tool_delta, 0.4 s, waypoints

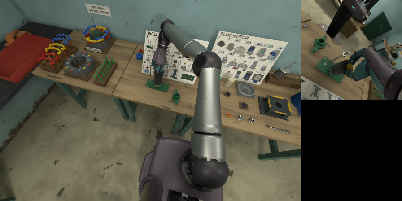R 54 605 554, -14 99 3, -20 0 -98, 29, tips 15 25 124, 24 69 126, 7 69 125, -10 40 66, -21 39 59. Base. Head 17 61. Camera 777, 0 88 48, 100 0 0

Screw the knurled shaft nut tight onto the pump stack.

R499500500500500500488t500505500i500493500m500494500r500500499l500500500 B500500500
